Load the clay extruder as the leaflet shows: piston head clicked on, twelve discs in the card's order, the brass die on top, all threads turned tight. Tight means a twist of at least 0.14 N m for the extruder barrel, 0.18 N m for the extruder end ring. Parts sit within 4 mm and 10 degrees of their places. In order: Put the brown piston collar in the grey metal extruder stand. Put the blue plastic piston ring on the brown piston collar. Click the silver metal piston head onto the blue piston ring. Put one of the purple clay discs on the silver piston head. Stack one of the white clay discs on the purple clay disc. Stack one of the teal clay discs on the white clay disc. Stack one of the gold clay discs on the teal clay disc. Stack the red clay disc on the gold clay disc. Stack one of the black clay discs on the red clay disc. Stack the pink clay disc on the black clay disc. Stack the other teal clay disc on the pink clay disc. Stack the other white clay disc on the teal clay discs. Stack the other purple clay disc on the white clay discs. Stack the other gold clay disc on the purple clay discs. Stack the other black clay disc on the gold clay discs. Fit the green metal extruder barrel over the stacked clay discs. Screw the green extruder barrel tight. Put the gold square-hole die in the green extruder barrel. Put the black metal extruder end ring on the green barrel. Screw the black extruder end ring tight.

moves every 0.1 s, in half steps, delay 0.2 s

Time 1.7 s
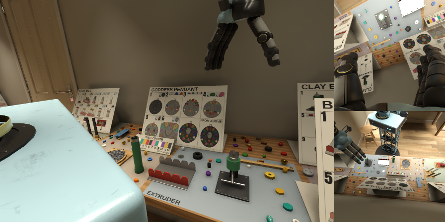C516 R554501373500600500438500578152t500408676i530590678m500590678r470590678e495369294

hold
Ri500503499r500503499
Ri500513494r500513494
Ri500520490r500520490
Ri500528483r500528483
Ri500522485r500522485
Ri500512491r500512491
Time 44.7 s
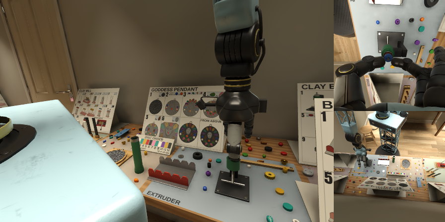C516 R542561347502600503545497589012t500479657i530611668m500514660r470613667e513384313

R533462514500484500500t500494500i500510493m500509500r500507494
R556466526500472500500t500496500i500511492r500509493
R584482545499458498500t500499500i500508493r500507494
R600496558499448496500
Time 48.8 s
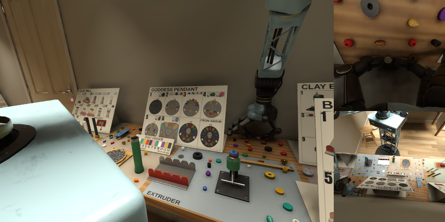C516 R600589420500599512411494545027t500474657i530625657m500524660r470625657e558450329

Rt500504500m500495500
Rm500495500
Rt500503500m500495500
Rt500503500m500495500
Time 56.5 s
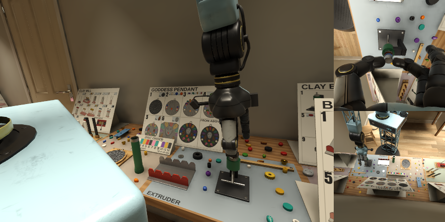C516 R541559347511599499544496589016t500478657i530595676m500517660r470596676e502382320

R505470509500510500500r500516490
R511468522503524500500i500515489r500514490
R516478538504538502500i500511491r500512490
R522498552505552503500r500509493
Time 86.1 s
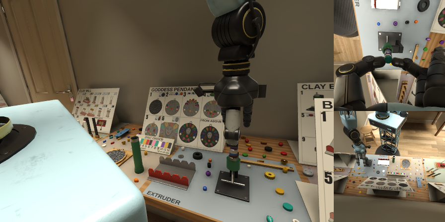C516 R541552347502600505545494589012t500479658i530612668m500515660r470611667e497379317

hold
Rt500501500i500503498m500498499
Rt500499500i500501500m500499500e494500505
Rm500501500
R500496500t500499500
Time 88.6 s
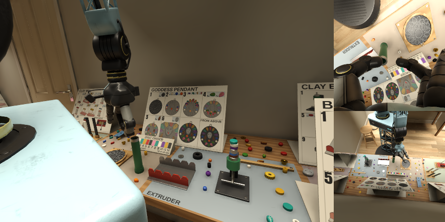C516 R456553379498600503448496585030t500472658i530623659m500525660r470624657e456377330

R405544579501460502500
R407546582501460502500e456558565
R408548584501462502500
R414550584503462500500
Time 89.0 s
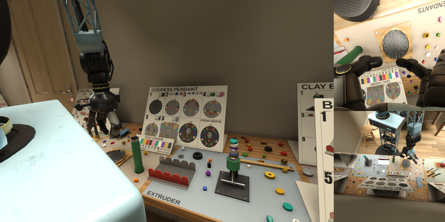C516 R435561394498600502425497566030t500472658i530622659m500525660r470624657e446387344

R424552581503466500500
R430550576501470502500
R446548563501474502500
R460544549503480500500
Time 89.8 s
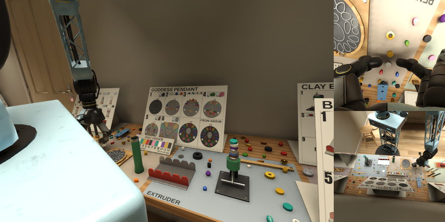C516 R407581422498600500405498530030t500472658i530622659m500525660r470624657e433413366

R502500499503500500500
hold
hold
hold
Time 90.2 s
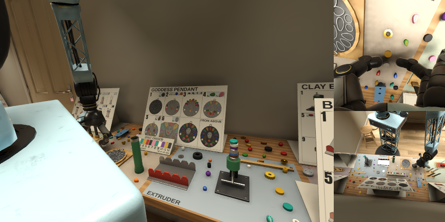C516 R407583423497600501404497529030t500472658i530622659m500525660r470624657e433415367

R500504500
R499508498
R499512498
R500512497
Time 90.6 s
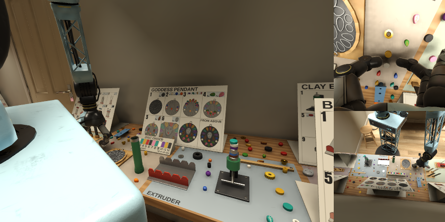C516 R407584423497600501404497529030t500472658i530622659m500525660r470624657e433415367

R502510499
R502510499
R500512500
R500512500
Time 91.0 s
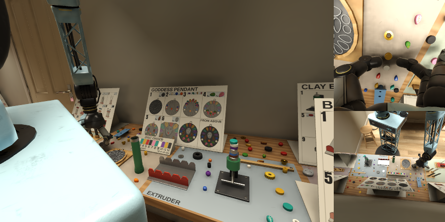C516 R407587423497600501404497529030t500472658i530622659m500525660r470624657e432417368

R500510500
R502510499
R502512499
R500512500
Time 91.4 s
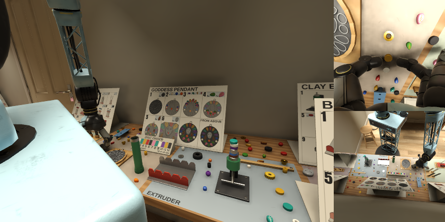C516 R407589423497600501404497529030t500472658i530622659m500525660r470624657e432419369

hold
hold
hold
hold
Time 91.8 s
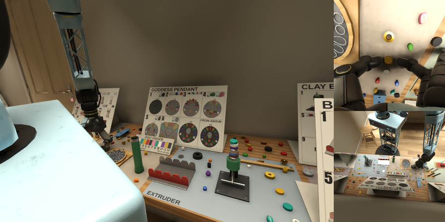C516 R407591423497600501404497529030t500472658i530622659m500525660r470624657e432420370

Rt500501500i500502498m500499500
Rt500504500m500495500
Rt500505500
Rm500495500
Rt500503500m500495500
Rt500503500m500495500
Rt500503500m500495500
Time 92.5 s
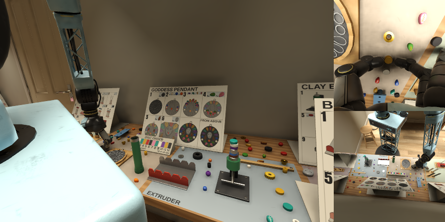C516 R407591423497600501404497529021t500476658i530621660m500521660r470624657e432420370

Rt500504500m500495500
Rt500499500m500499500
Rt500500499i500501499m500497498r500497503
Ri500499501r500495504
Rt500503499i500498502m500496498r500493506
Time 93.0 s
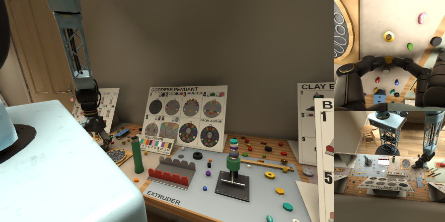C516 R407590423497600501404497529014t500479658i530621660m500516661r470624657e432420370

Ri500498502r500492506
R502490496i500498502m500498500r500494505
R503476495500502500500i500498502r500494505
R511456485500506500500m500497499r500495503
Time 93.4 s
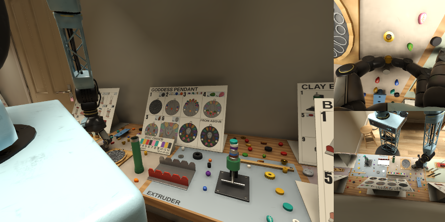C516 R407590423497600501404497529012t500479658i530619662m500515660r470616664e432419370

R522440474500510500500
R541428455500518500500
R557424437498526501500e525418440
R571428423498532501500
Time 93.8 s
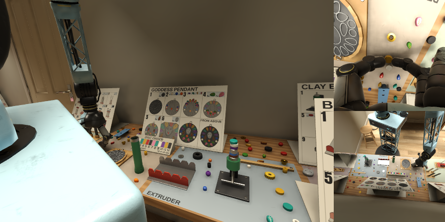C516 R409582420497600502405497532012t500479658i530616665m500515660r470610668e434412365

R579434416500534500500
R587442414499538498500
R592448416497540500500
R594454419497540500500
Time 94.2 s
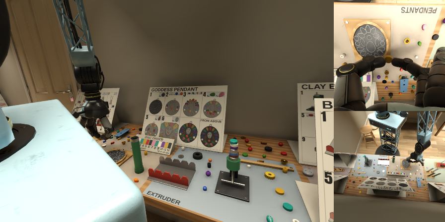C516 R423568405497600503415496552012t500479658i530615665m500515660r470610667e440395352

R598458421497540500500
R601460421497540500500
R604464424497540500500
R607466429497540500500
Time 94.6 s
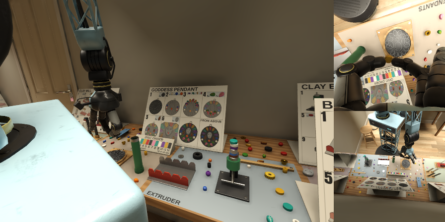C516 R442557388497600503433496574012t500479658i530615665m500515660r470610667e450383338

R610468432499542498500
R614470434499542498500
R615474438499542498500e534478451
R617476444497542500500e534484456
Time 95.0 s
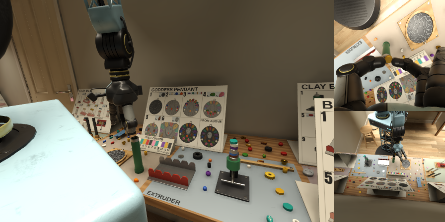C516 R467549372498600504461496592012t500479658i530615665m500515660r470610667e463373321

R620478447497542500500e535488463
R624480452499542498500e535492471
R626484455499542498500e536496478
R627488459499542498500e538502486
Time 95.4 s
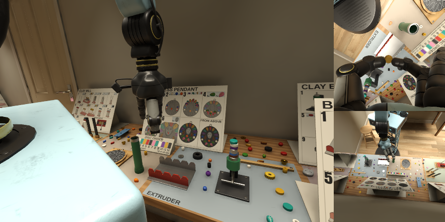C516 R489545361499600504487496599012t500479658i530615665m500515660r470610667e469370314

R628490464499542498500e539506496
R625494469499540498500
R618500473499538498500
R601508478499532498500
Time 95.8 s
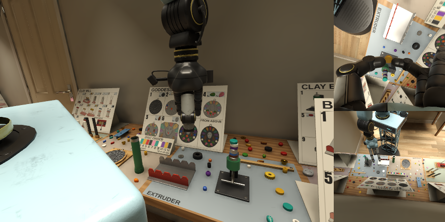C516 R515542352500600504518496598012t500479658i530615665m500515660r470610667e478370310

R584512485499524498500
R558516491500518497500
R536520496500510497500
R516518497500504497500
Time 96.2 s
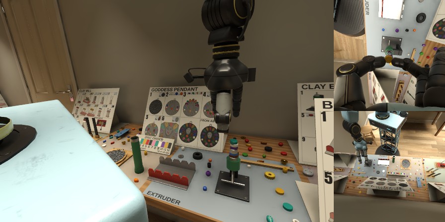C516 R537543348500600503540497592012t500479658i530615665m500515660r470610667e487374313

hold
hold
hold
R500508500
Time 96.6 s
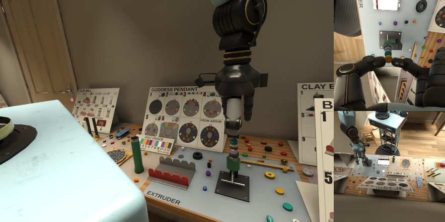C516 R542546347501600503545496589012t500479658i530615665m500515660r470610667e491376316

R500516500
R502518499
R502514499
R500512500
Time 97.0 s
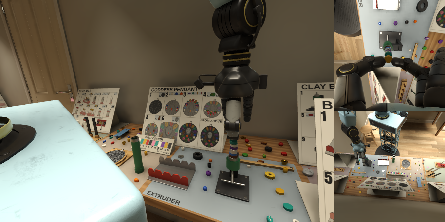C516 R541548347502600503545496589012t500479658i530615665m500515660r470610667e492377317

R498510501
R500506500
R500504500
hold
